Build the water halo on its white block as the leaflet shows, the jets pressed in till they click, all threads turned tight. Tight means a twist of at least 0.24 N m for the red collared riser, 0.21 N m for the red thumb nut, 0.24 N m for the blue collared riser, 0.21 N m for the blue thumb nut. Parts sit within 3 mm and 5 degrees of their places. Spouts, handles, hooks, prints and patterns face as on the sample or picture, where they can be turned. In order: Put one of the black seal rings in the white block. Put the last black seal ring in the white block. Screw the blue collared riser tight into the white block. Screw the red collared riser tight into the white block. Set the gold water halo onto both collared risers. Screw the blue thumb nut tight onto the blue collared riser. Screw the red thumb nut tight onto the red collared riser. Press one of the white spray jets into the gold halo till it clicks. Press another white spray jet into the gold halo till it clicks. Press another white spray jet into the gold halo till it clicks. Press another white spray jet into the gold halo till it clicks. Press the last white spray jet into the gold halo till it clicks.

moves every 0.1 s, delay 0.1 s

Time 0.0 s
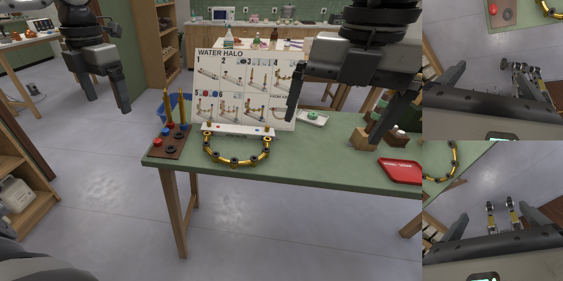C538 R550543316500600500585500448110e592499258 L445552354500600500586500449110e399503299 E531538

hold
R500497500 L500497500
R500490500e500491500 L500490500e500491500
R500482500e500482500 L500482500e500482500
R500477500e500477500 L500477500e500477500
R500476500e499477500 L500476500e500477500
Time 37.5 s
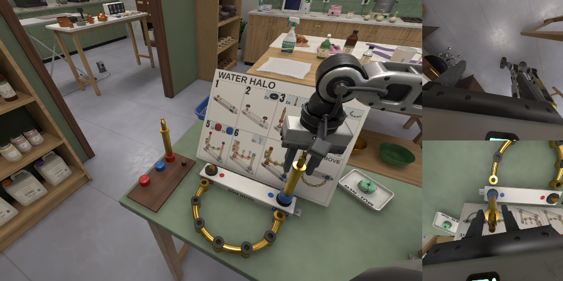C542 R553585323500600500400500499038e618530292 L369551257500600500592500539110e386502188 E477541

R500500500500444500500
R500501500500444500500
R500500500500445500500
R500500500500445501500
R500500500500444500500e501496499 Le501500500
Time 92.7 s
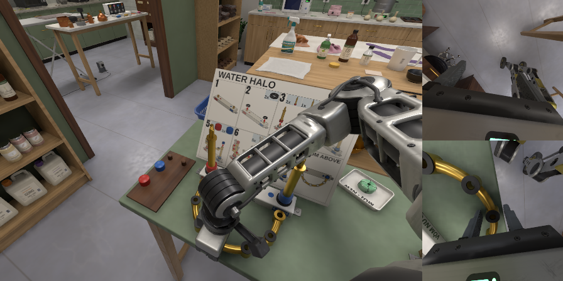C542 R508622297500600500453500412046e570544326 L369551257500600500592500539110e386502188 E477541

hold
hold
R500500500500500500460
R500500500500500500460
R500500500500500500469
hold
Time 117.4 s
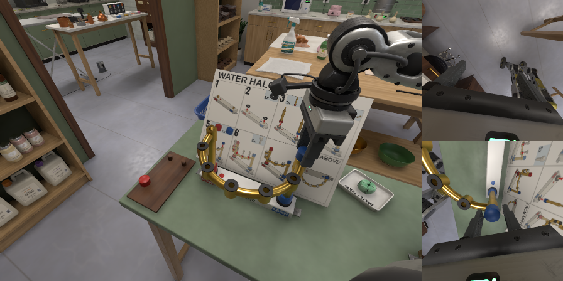C542 R553573323500600500518500598042e617529292 L369551257500600500592500539110e386502188 E477541

R500500500500495500500
R500500500500477500500
R500500500500457500500
R500500500500447500500
R500500500500445500500
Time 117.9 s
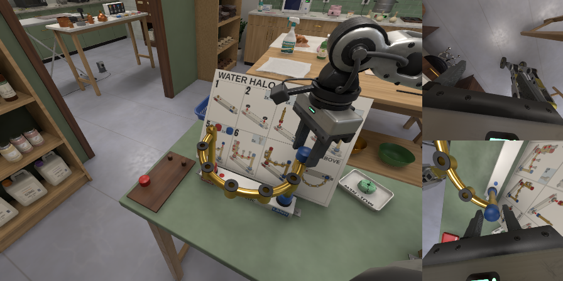C542 R553573323500600500465500594042e618529292 L369551257500600500592500539110e386502188 E477541

R500500500500444500500
R500500500500444500500
R500500500501444500500
R500500500501445500500
R500500500500445500500
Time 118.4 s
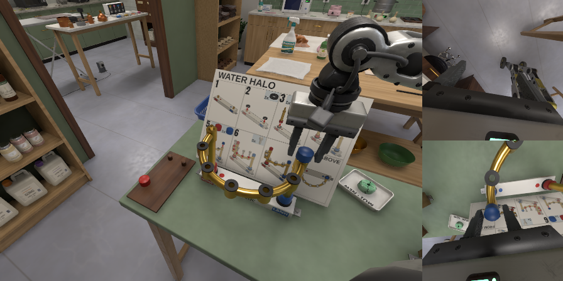C542 R553573323500600500402500518042e618529292 L369551257500600500592500539110e386502188 E477541

R500500500500444500500
R500500500500444500500
R500500500500445500500
R500500500500445500500
R500500500500444500500
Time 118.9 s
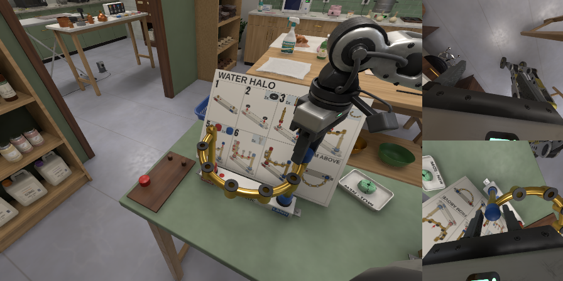C542 R553573323500600500433500425042e617530293 L369551257500600500592500539110e386502188 E477541

R500500500500444500500
R500500500500445500500e500497499 Le501500500
R500500500500445500500
R500499500501443500500
R500500500500443500500
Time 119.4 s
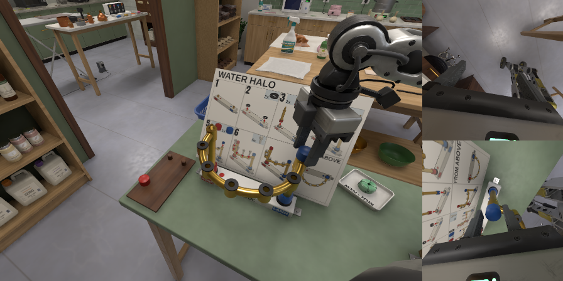C542 R553573323500600500519500402042e617529293 L369551258500600500592500539110e386502188 E477541

R500500500500444500500
R500500500500445500500
R500500500500445500500
R500500500500444500500
R500500500500444500500
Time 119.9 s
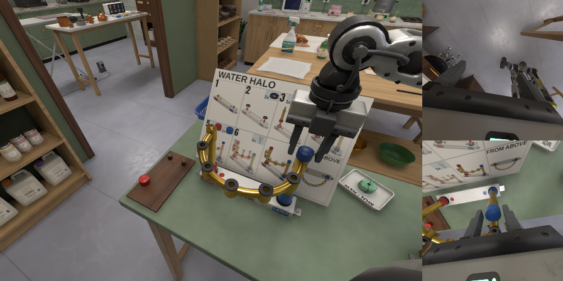C542 R553573323500600500594500466042e617529293 L369551258500600500592500539110e386502188 E477541

R500501500500445500500
R500500500500445500500
R500500500500444500500
R500500500500448500500
R500500500501467500500
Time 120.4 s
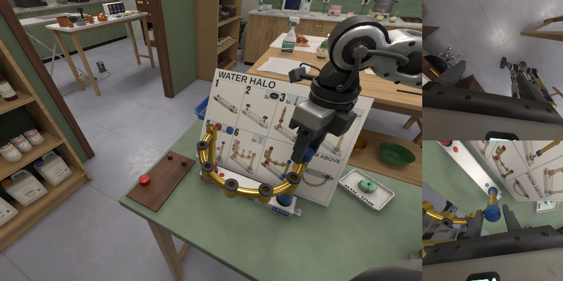C542 R553573323500600500572500570042e617529293 L369551257500600500592500539110e386502188 E477541

hold
hold
R500500500500500500460
R500500500500500500460
R500500500500500500460
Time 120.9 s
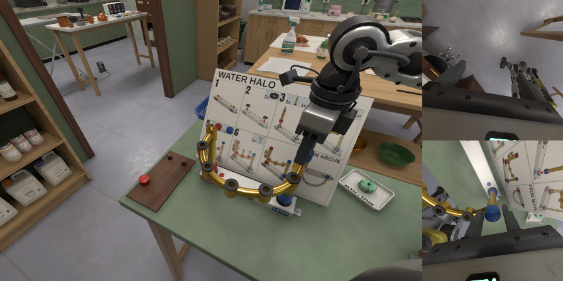C542 R553573323500600501564500577031e618529292 L369551258500600500592500539110e386502188 E477541

hold
R500500500500504500500
R500500500500523500500
R500500500500544500500
R500500500499553500500e500496500 Le500500501
